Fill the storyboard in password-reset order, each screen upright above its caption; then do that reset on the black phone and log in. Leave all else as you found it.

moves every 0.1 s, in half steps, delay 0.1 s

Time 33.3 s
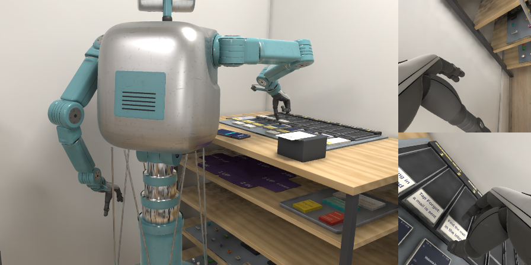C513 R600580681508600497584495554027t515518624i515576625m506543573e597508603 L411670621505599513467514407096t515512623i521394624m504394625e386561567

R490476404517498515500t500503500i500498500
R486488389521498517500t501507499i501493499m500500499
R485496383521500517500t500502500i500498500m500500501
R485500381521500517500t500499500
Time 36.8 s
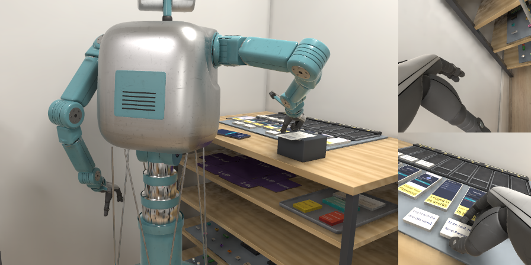C513 R589583611473587542583500555016t515524624i516569625m506543569e577510513 L411670621505599513467514407096t515512623i521394624m504394625e386561567

R523462563498500496500t500504499i500496499m500500497
R533472583498500494500m500501498
R536482596498500492500
R536488600498502490500
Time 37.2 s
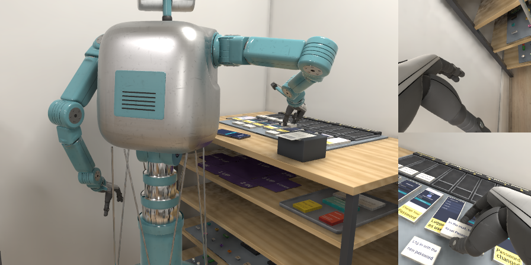C513 R595577627476588541583497555017t515524624i515569625m506544566e589510526 L411670621505599513467514407096t515512623i521394624m504394625e386561567

R536492602498502490500
R538496602496500490500t501506499i501495499m500500501
R538498600496500490500
R538500600498502490500t501507499i501494499
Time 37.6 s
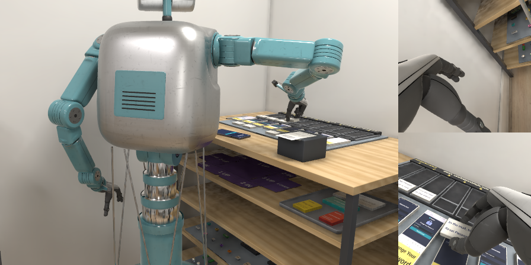C513 R603576648482590539583493555017t515524624i515569625m506544566e600509548 L411670621505599513467514407096t515512623i521394624m504394625e386561567

R534504595498502492500t501508499i501493499m500500499
R531510587498500494500t501509499i501491499m500500497
R525520565500500494500t500509498i501490498
R516532539t500510498i501489498m500501498
